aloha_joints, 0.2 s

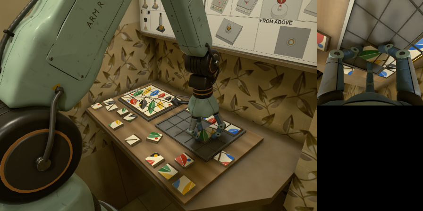R joints 8 33 114 -1 25 11, 429 -75 836, 2 -3 -100, 95 -31 2, 45, tips 0 -28 146, 27 14 146, -29 16 146. Torso joints 276. Base. Camera -103 -288 1294, 70 50 -51, 54 -84 -9
[0.148, 0.568, 1.988, -0.016, 0.430, 0.187, 0.31, 0.000, -0.028, 0.146, 0.027, 0.014, 0.146, -0.029, 0.016, 0.146, 0.276, 0.000, 0.000, 0.000]

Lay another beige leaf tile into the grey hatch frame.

[0.147, 0.568, 1.988, -0.017, 0.430, 0.188, 0.23, 0.000, -0.029, 0.146, 0.027, 0.015, 0.146, -0.029, 0.016, 0.146, 0.276, 0.000, 0.000, 0.000]
